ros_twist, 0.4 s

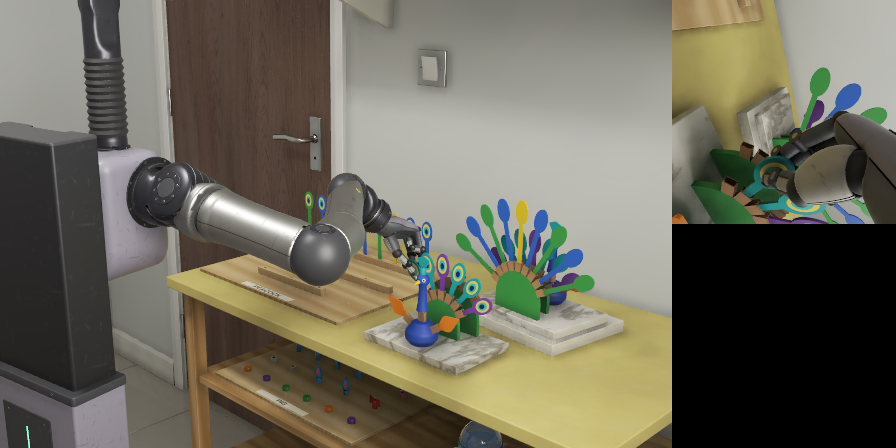R 424 -380 128, 0 -46 -89, 99 -13 6, 0, tips 13 37 104, 19 45 105, 6 45 105, -9 36 46. Base. Camera -919 -1205 660, 77 58 -27, 60 -80 -1

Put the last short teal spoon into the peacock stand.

twist: {linear: {x: 0.002, y: 0.004, z: 0.006}, angular: {x: 0.00, y: 0.00, z: 0.00}}
gripper: {position: 0.000}
thumb: {thumb_x: 0.000, thumb_y: 0.000, thumb_z: 0.000}
index: {index_x: 0.000, index_y: 0.000, index_z: 0.000}
middle: {middle_x: 0.000, middle_y: 0.000, middle_z: 0.000}
ring: {ring_x: 0.000, ring_y: 0.000, ring_z: 0.000}
cmd_vel: {linear: {x: 0.000, y: 0.000}, angular: {z: 0.000}}
